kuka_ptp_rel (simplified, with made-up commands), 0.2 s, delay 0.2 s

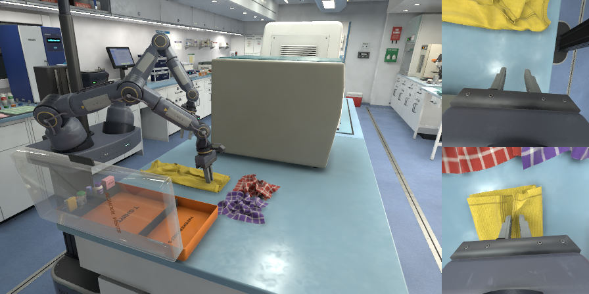R joints -23 81 -3 52 -26 48 41, 624 50 28, 17 0 -99, -4 -100 -1, 16. L joints 29 27 3 114 0 40 -117, 376 289 121, 0 -37 -93, -100 0 0, 39. Torso joints 595. Base. Camera 1073 -946 579, -35 87 -34, 93 38 2

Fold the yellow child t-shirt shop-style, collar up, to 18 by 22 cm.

R: PTP_REL {A1 -0.59, A2 -3.34, A3 0.14, A4 2.19, A5 1.12, A6 1.34, A7 1.42}
R: GRIP(20.0)
